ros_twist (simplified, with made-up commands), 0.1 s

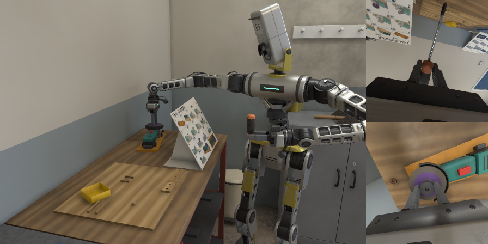R 214 -689 109, -1 0 -100, 89 45 -1, 35. L 409 46 215, 50 -87 0, 87 50 0, 26. Base. Camera 1433 539 584, -74 -61 -27, -63 77 -1

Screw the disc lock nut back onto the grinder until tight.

right_twist: {linear: {x: 0.000, y: 0.000, z: 0.000}, angular: {x: 0.00, y: 0.00, z: 0.00}}
right_gripper: {position: 0.025}
left_twist: {linear: {x: 0.000, y: 0.000, z: 0.000}, angular: {x: 0.00, y: 0.00, z: 0.00}}
left_gripper: {position: 0.001}
cmd_vel: {linear: {x: 0.000, y: 0.000}, angular: {z: 0.00}}
